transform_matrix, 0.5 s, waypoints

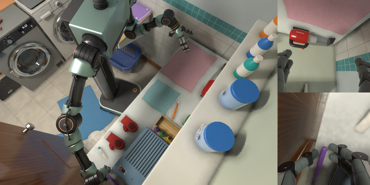R 270 -739 891, 7 1 -100, 3 100 1, 20, tips 0 -19 145, 12 18 147, -12 18 147. L 520 239 1146, 76 0 -64, -1 100 0, 126, tips 0 75 145, 12 -74 147, -12 -74 147. Base. Camera 433 -559 2033, -12 35 -93, 94 33 0
right matrix: -0.997 0.026 0.067 0.270 0.026 1.000 0.006 -0.739 -0.067 0.007 -0.998 0.891; gripper: 0.020; thumb: 0.000 -0.019 0.145; index: 0.012 0.018 0.147; middle: -0.012 0.018 0.147
left matrix: -0.644 -0.005 0.765 0.520 -0.003 1.000 0.004 0.239 -0.765 0.000 -0.644 1.146; gripper: 0.126; thumb: 0.000 0.075 0.145; index: 0.012 -0.074 0.147; middle: -0.012 -0.074 0.147
base: 0.000 0.000 0.000

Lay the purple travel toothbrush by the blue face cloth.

right matrix: -0.998 -0.044 0.049 0.272 -0.044 0.999 -0.007 -0.738 -0.049 -0.009 -0.999 0.887
left matrix: -0.643 -0.005 0.765 0.520 -0.004 1.000 0.004 0.239 -0.765 0.000 -0.643 1.147
